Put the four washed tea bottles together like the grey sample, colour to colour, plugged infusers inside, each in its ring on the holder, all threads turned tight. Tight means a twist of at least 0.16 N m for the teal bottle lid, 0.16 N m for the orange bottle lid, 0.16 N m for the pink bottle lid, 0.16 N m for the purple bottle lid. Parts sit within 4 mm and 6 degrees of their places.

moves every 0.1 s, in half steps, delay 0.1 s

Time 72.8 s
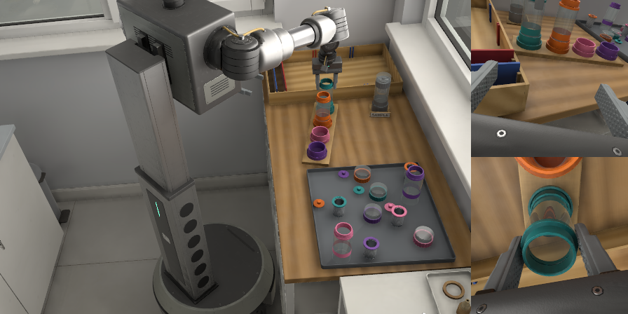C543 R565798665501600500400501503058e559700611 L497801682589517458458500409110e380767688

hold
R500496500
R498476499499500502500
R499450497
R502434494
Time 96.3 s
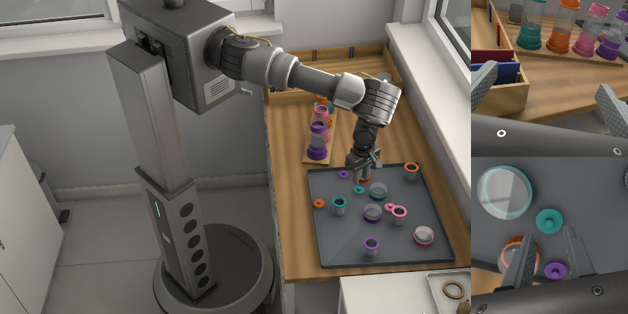C543 R579814550500600500416500446031e573699508 L497801682589517458458500409110e380767688

R499528502
R499538502
R500540500
R498538499
R500530500
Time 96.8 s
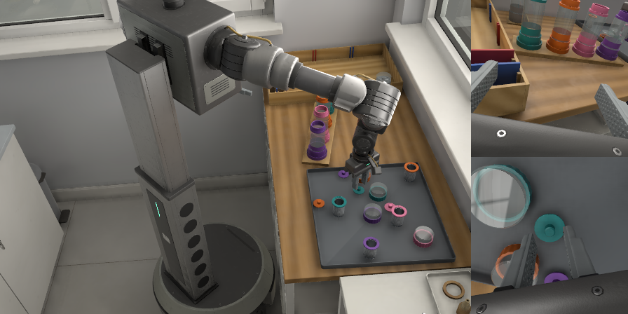C543 R579821550500600500416500446031e573703512 L497801682589517458458500409110e380767688

R500516500
hold
R500500500
R500500500500500500469
hold
hold
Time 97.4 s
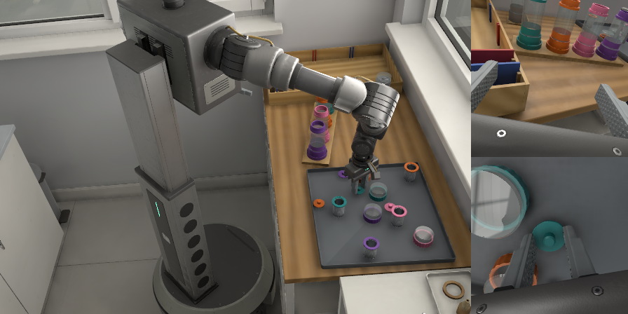C543 R579825550500600500416500446031e574706513 L497801682589517458458500409110e380767688

hold
hold
hold
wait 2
R500474500
R497448495
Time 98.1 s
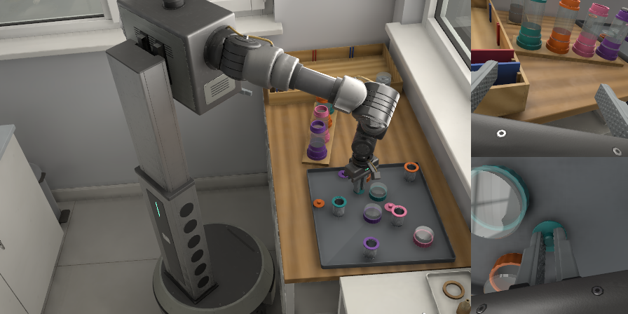C543 R579825550500600500416500446012e574706513 L497801682589517458458500409110e380767688

R483430482
R467424466
R452434448
R440454434
R433474428
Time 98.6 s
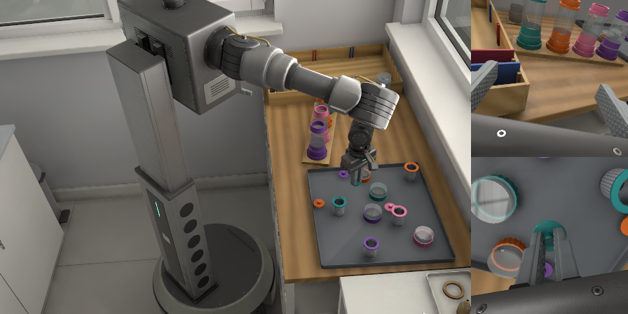C543 R573808543500600500416500446012e568696499 L497801682589517458457500409110e380767688

R436492431
R450510446
R468520464
R487516483
R497506495
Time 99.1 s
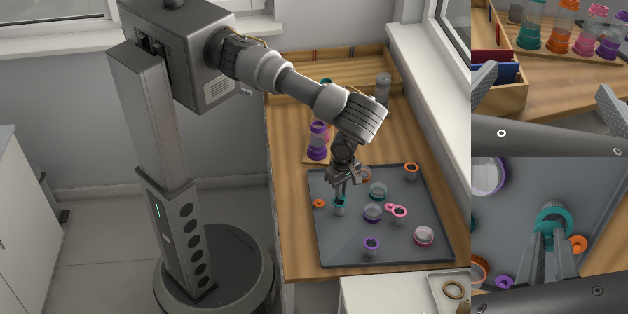C543 R559807528500600500416500446012e557693485 L497801682589517458457500409110e380767688

hold
hold
R498510499
R498520499
R499524502
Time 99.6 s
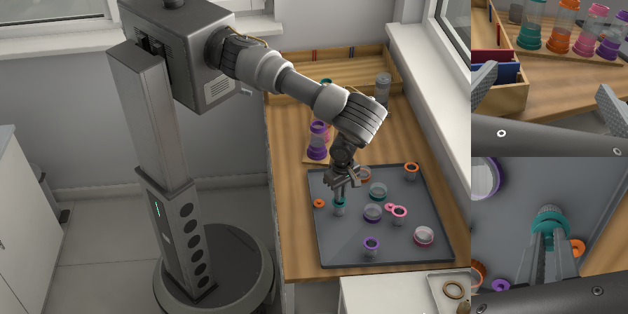C543 R558809527500600500416500446012e558693485 L497801682589517458458500409110e380767688

R501522503
R500514500
hold
hold
hold
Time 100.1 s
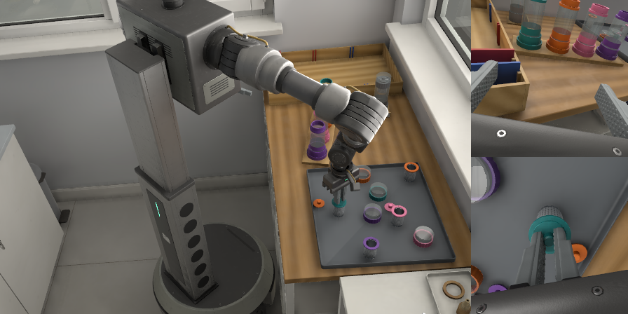C543 R558812527500600500416500446012e559695487 L497801683589517458458500409110e380767688

R500480500
R501450504
R501422523
R500408546
R503410568
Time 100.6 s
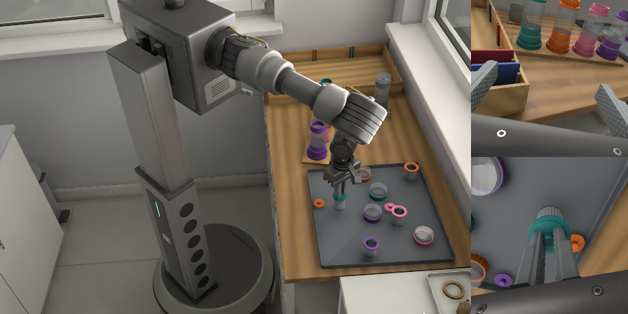C543 R558803529500600500416500446012e556691483 L497801682589518458457500409110e380767688

R505422580
R508436591
R508444597
R506450603
R505456607e565484610
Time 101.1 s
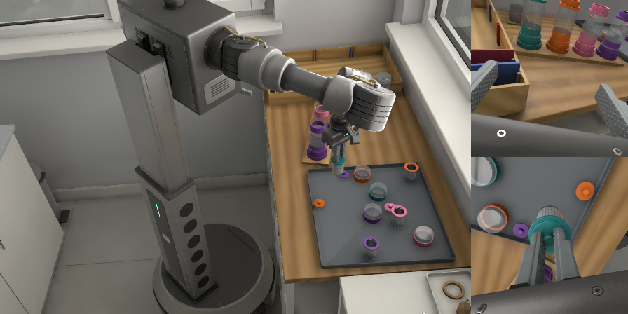C543 R560783551500600500416500447012e566691495 L497801682589517458458500409110e380767688

R504462609e561462621
R504464609e549448626 Le499498502
R507468607e536452621
R507472607e526452620 Le500502500
R505474607e514456618
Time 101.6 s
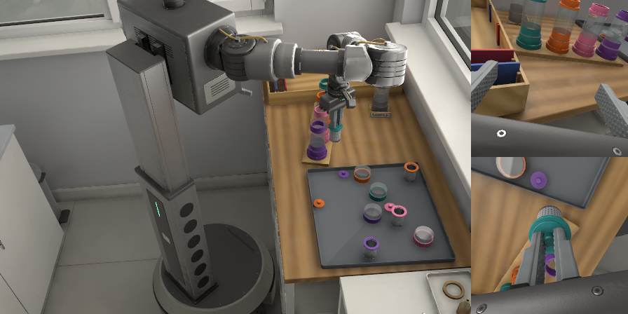C543 R561773580500600500416500446012e581682528 L497801682589517458457500409110e380768689

R504478609e507464614
R505482611
R507482614
R505486611
R505488611
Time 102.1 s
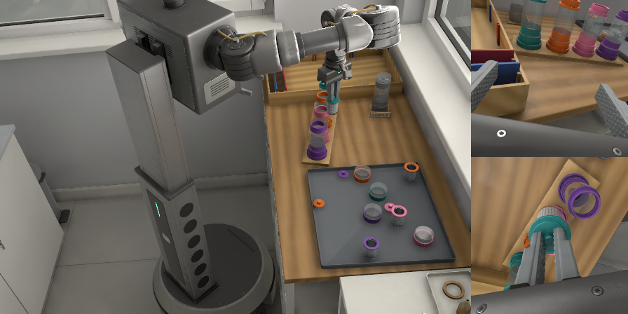C543 R562767610499600500416499447012e582673558 L497801682589517458458500409110e380767688

R505492611
R505494611
R505498611e466496596
R505502611
R506508609
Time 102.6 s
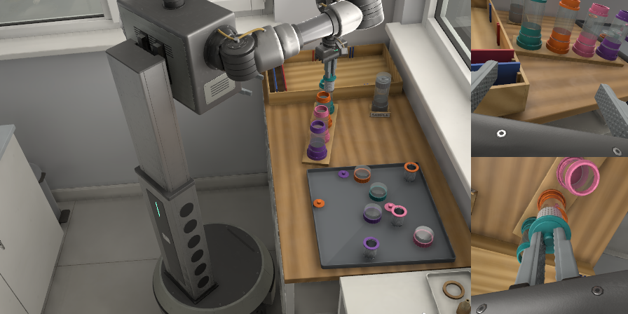C543 R564765640499600500416499447012e575673585 L497801682589517458458500409110e380767688

R506518603
R505528580
R503534554
R503524524
R503508505
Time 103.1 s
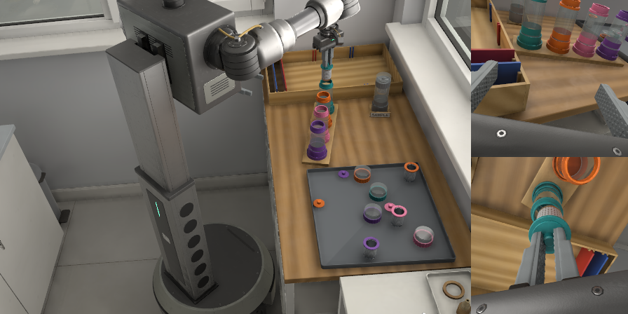C543 R565771664499600500416499446012e563678607 L497801683589517458458500409110e380767688

hold
hold
hold
hold
R499518502
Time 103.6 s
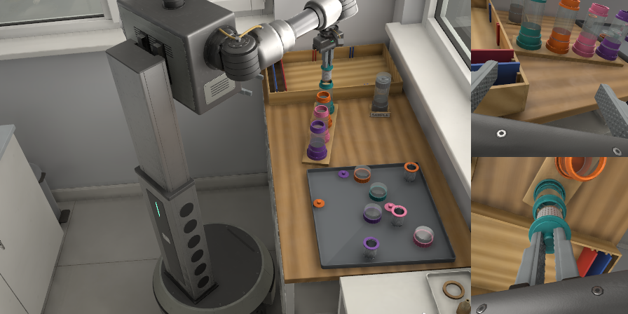C543 R565772665500600500416500446012e562679608 L497801682589517458458500409110e380767688

R500538500
R500554500
R500558500
R500554500
R500542500
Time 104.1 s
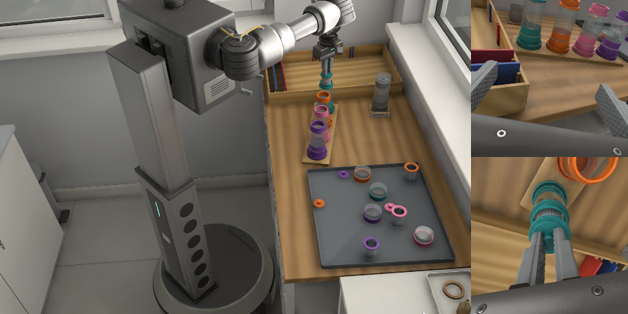C543 R565782665499600500416499446012e561687610 L497801682589517458458500409110e380767688

R501522498
R500506500
hold
hold
R500500500500500500516
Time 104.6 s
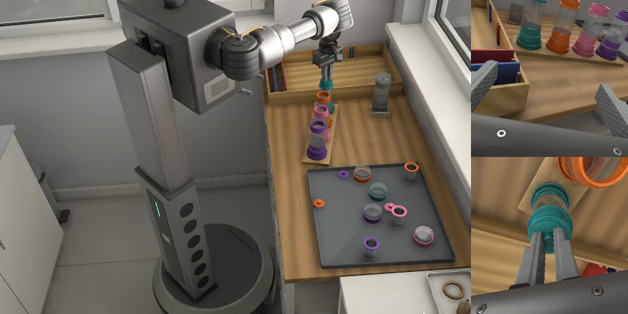C543 R565788665500600500416500446012e560691610 L497801682589517458458500409110e380767688

hold
hold
hold
R499496497
R499482496
R504470489e512468489
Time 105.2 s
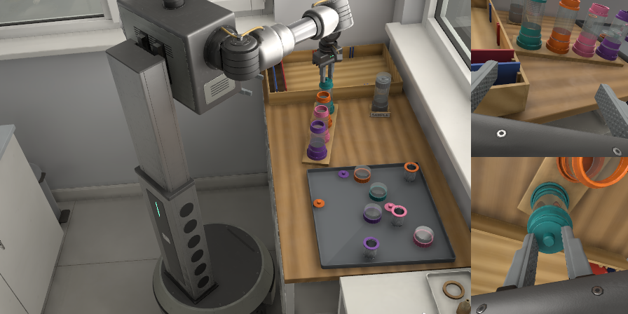C543 R565788665500600500416500446028e561691610 L497801682589517458458500409110e380767688

R511474461e531472464
R518484432e548480438
R526496409500502500500
R527506397
R526512395
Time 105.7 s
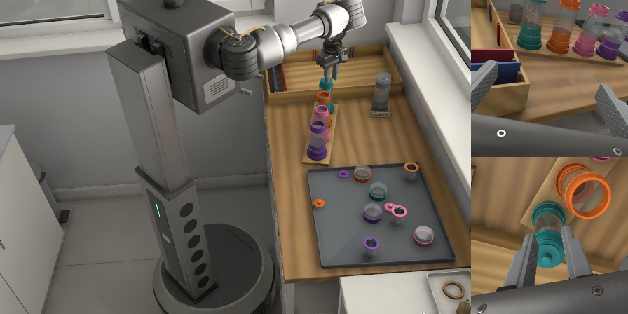C543 R569783652500600500415500447028e570685598 L497801683589517458457500409110e380767688

R526514395500500500503
R526516397e534496408
R526516395
R528518396
R528520396499502502500
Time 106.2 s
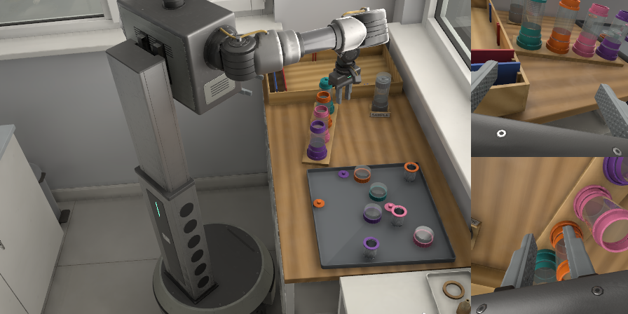C543 R576786624500600500415501447031e580685572 L497801682589517458457500409110e380767689

R527520397
R526522397
R526524397
R525524399
R527522397500502500500
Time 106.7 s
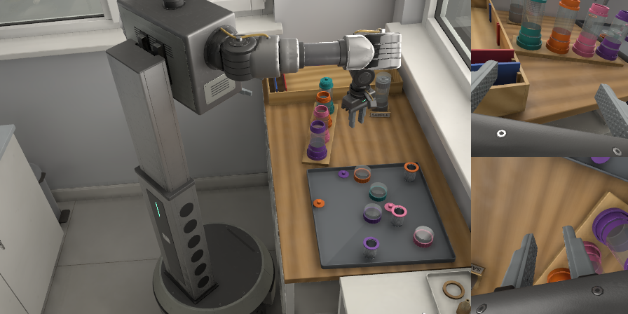C543 R583792596500600500415500448031e583688546 L497801682589517458457500409110e380767689

R528524396
R526526395
R525526399
R527528399e474516420
R527528399e470524425
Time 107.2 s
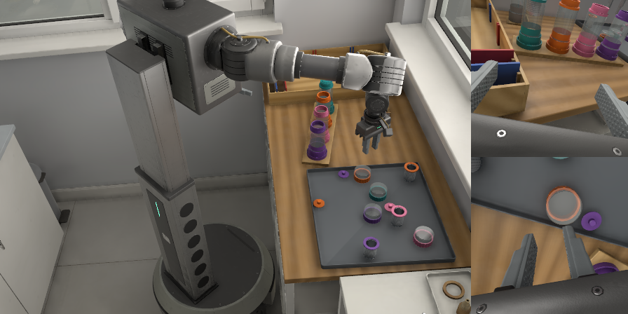C543 R591799568499600500414500449031e579691522 L497801682589517458457500409110e380767689

R527528399499502497500e471516434
R527532397e475506448
R524536401500502500500
R524534409
R518534426
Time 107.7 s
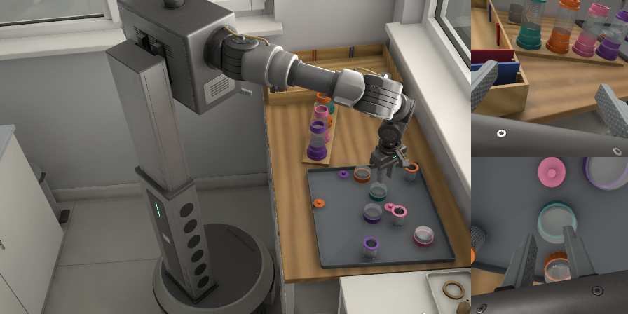C543 R598808541500600500414500450031e572695506 L497801682589517458458500409110e380767688

R513532447
R507520473
hold
hold
hold
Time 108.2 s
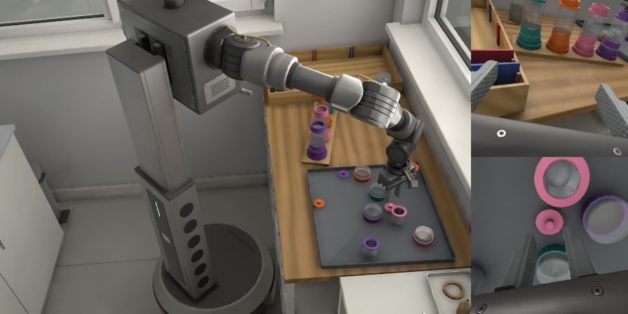C543 R601814528500600500414500450031e570697503 L497801682589517458458500409110e380767688

hold
hold
R500514500
R500528500
R499538502
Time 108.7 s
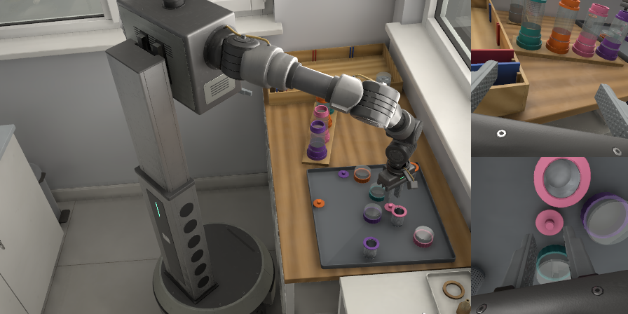C543 R601816529500600500413500450031e570698503 L497801682589517458458500409110e380767688

R500542500
R500538500
R500530500
R498516499
R500504500
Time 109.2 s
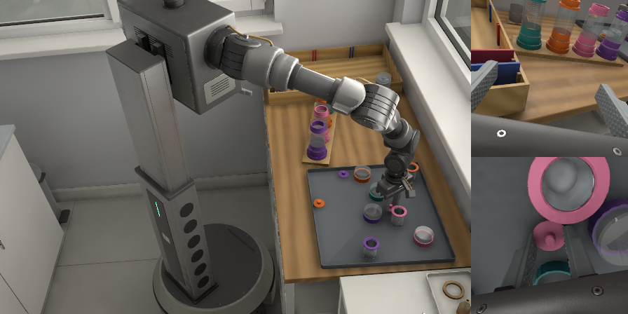C543 R601825529500600500413500450031e572704509 L497801682589517458458500409110e380767688

hold
R500502500500500500469
hold
hold
hold
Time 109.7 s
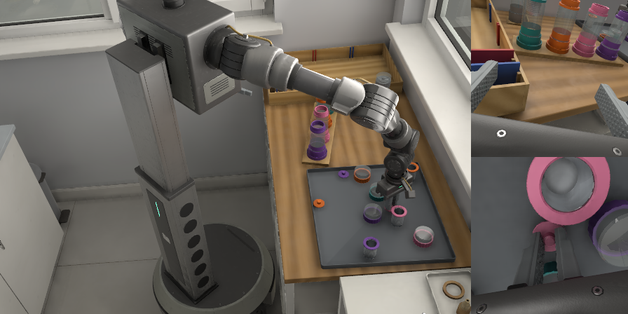C543 R601825529500600500413500450012e572704509 L497801682589517458458500409110e380767688

hold
hold
R500476500
R500448500
R500424500
R499414497
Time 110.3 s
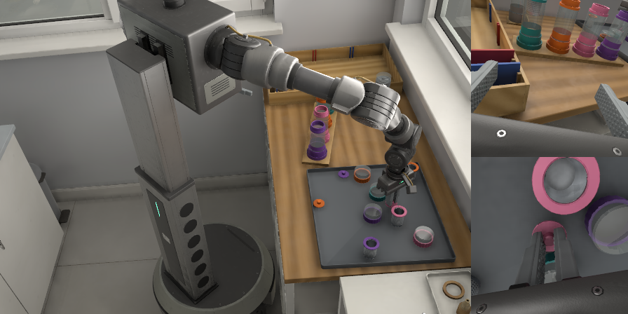C543 R601818529500600500413500450012e571701506 L497801682589517458458500409110e380767688

R499424491
R502444482
R506474456
R509498434
R509520435
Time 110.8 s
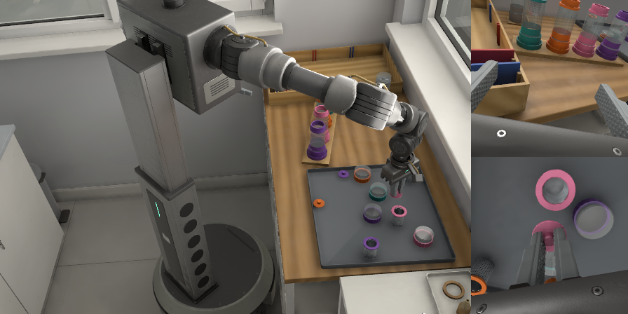C543 R602804522500600500413500450012e566693495 L497801683589517458458500409110e380767688

R506528451
R502520475
R502506494
hold
hold
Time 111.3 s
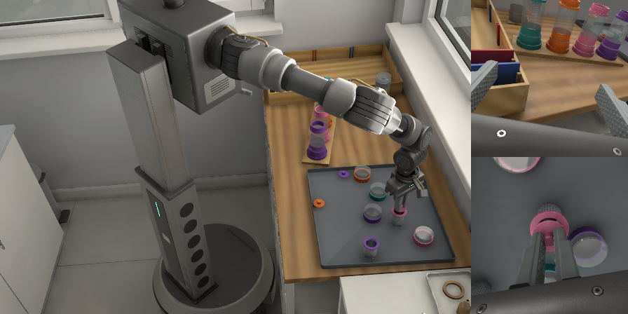C543 R603808513500600500413500450012e565694493 L497801682589517458458500409110e380767688

R500510500
R500522500
R500526500
R500522500
R500514500
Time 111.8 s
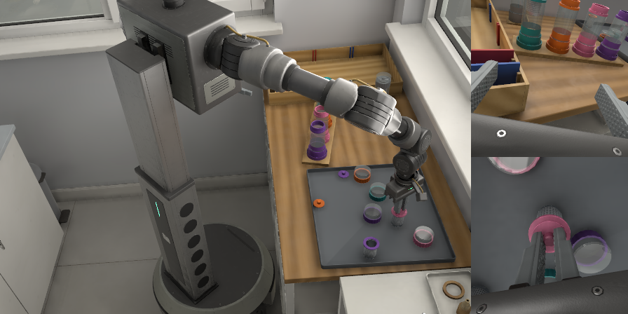C543 R603812513500600500413500450012e566696495 L497801682589517458458500409110e380767688

hold
hold
hold
R500484500
R499454504
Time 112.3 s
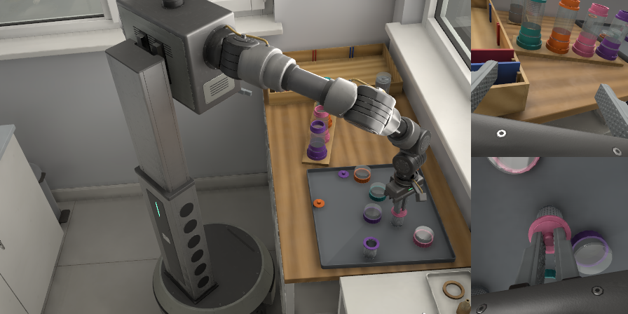C543 R603812514500600500413500450012e566696496 L497801682589517458458500409110e380767688

R492424516
R483410532
R474410553
R469422568
R466434577
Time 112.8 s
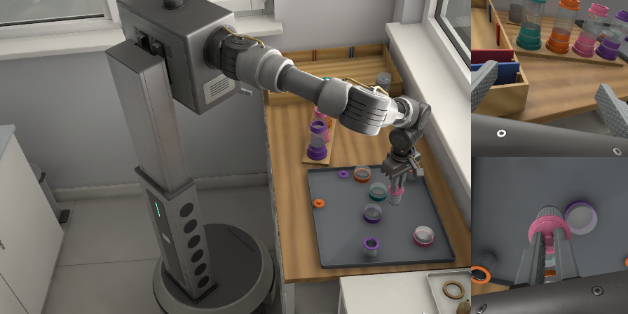C543 R599792522501600500413501450012e561690488 L497801682589517458458500409110e380767688

R464444583
R460452588
R459458592
R456464595e536488550 Le500502500
R458468596
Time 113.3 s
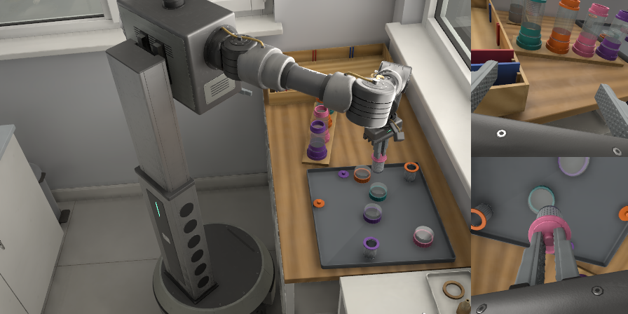C543 R589778545500600500413500450012e565688493 L497801682589517458458500409110e380767688

R458470596
R458476596e541482574
R456480595e541468587
R455482597e540460597
R457484598
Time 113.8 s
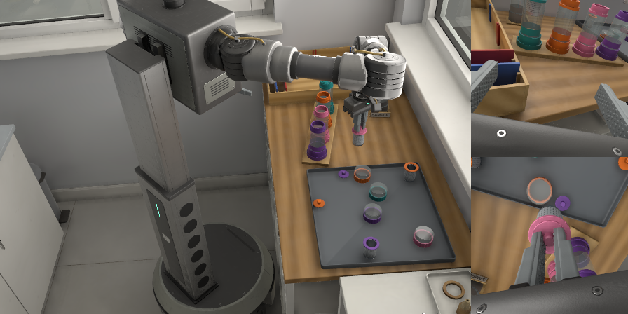C543 R577771571500600500413500450012e576682512 L497801682589517458458500409110e380767688

R457484598
R455490597e521478610
R455492597e514470616
R455494597e506478616
R457498599e501492612
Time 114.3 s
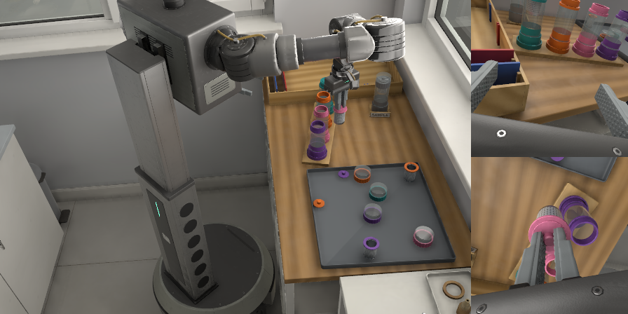C543 R565768597500600500413500450012e582675542 L497801682589517458458500409110e380767688

R458504596e494502608
R460506590e487504603
R467516567
R478516548
R491512522
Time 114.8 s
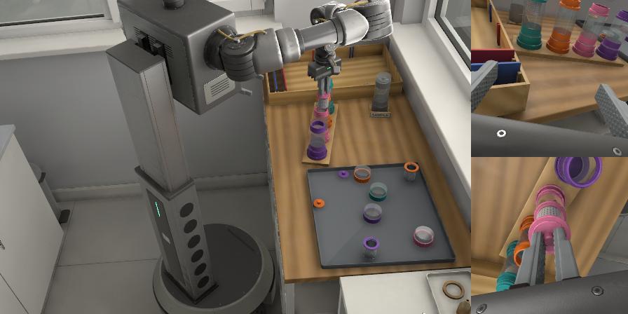C543 R555770620500600500413500450012e580675569 L497801683589517458458500409110e380768688

R498506506
R501500498
hold
hold
hold
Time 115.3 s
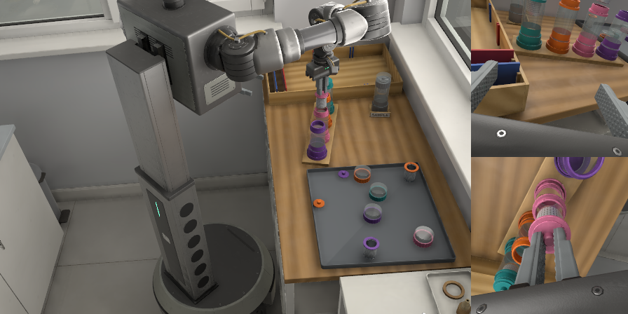C543 R554772621500600500413500450012e580677573 L497801682589517458458500409110e380767688

R501518498
R501538498
R501554498
R502558501
R500554500
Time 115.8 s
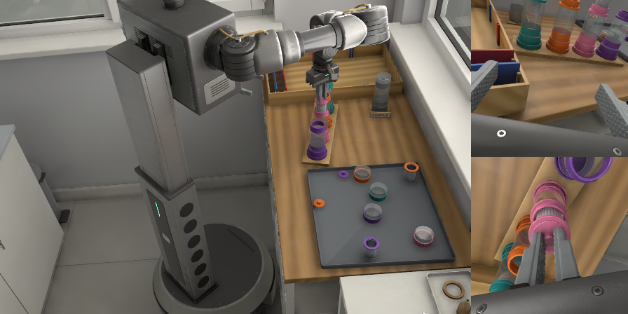C543 R555780621500600500413500450012e580682574 L497801682589517458458500409110e380767688

R500542500
R498522499
R498506499
hold
hold
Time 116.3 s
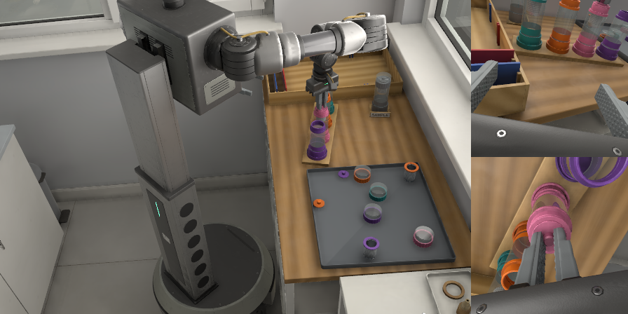C543 R555788621500600500413500450012e580689575 L497801682589517458458500409110e380767688

R500500500500500500517
hold
hold
hold
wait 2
R500496500
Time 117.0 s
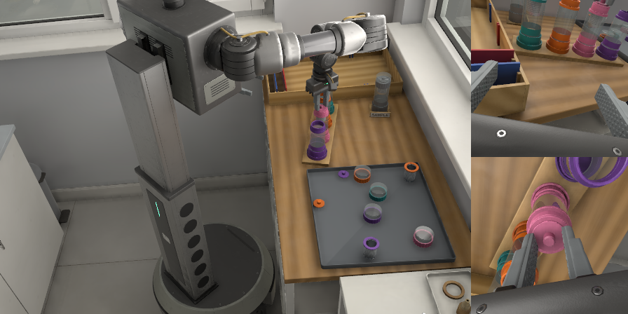C543 R555788621500600500413500450029e580689575 L497801682589517458458500409110e380767688

R501482496500502500500e502480501
R503466491500506500500
R509464465500512500500
R516472438500520500497
R526488416500528500500
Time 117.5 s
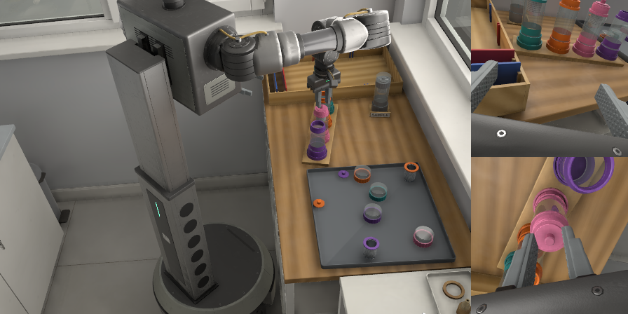C543 R556782616500600500410500456029e581684571 L497801683589517458458500409110e380768688

R528500402500530500500
R529512400500530500500
R527524404499532502500e500510397
R526538408499532502500
R524548415500530500500
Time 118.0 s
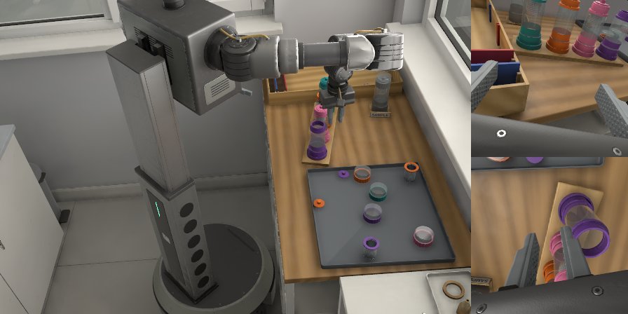C543 R564784591499600500401500483026e583685544 L497801682589517458457500409110e380767688

R522562421498530499500
R520572433498532499500
R515584448500532500500
R510588463501530498500
R505578478501524498500e494540498
